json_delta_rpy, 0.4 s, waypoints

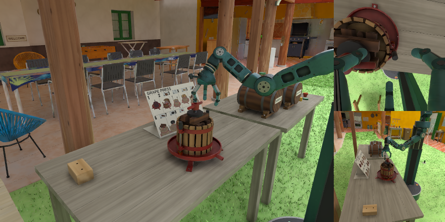R 393 -470 271, 1 0 -100, -100 5 -1, 102, tips 0 -59 152, 51 30 153, -51 29 153. Base. Camera 1059 446 619, -41 -85 -34, -90 44 -1

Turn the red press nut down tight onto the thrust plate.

{"arm": {"position": {"x": -19.7, "y": 66.2, "z": -1.7}, "rotation": {"roll": 0.2, "pitch": 0.2, "yaw": 0.0}, "grip": 0.79, "thumb": {"thumb_x": 0.0, "thumb_y": -9.4, "thumb_z": 0.0}, "index": {"index_x": 7.1, "index_y": 4.2, "index_z": 0.0}, "middle": {"middle_x": -8.0, "middle_y": 4.2, "middle_z": 0.1}}}
